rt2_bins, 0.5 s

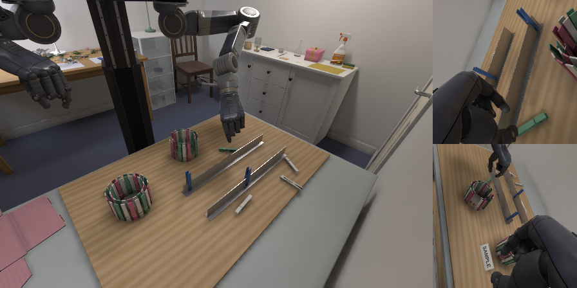R 404 -168 250, 0 0 -100, 36 93 0, 14, tips 15 26 124, 15 68 125, 7 44 74, -10 41 66, -21 39 59. L 466 275 78, 12 13 -98, -90 42 -6, 10, tips 15 -30 124, 15 -65 126, 6 -44 75, -10 -40 66, -21 -39 59. Base. Camera 942 -14 473, -70 36 -61, 42 90 4

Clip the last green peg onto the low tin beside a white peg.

0 128 128 128 128 128 128 216 128 128 128 128 128 128 128 128 128 128 128 128 128 128 128 128 128 108 129 129 123 229 128 128 128 128 128 128 128 128 128 128 128 128 128 128 128 128 128 128
